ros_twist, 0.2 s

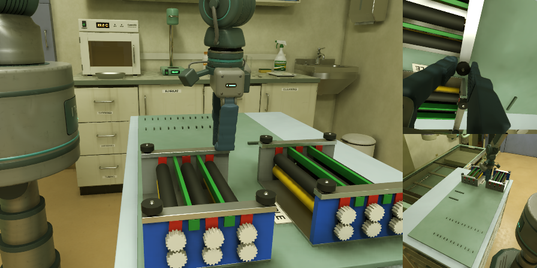R 483 -342 110, 2 10 -99, 13 99 10, 25. Base. Camera 296 -905 296, 24 93 -28, 97 -25 1

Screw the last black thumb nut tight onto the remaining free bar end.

twist: {linear: {x: 0.022, y: -0.008, z: -0.001}, angular: {x: 0.02, y: 0.01, z: -2.04}}
gripper: {position: 0.000}
cmd_vel: {linear: {x: 0.000, y: 0.000}, angular: {z: 0.00}}
